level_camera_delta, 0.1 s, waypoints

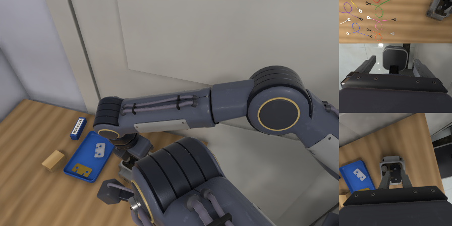R -92 611 379, 13 97 20, 84 0 -54, 29. L 6 446 109, 0 100 0, 38 0 93, 110. Camera 1512, -1 75 66, 100 1 0

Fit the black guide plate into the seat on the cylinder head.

R500502500500499501492 L500500500500500500500
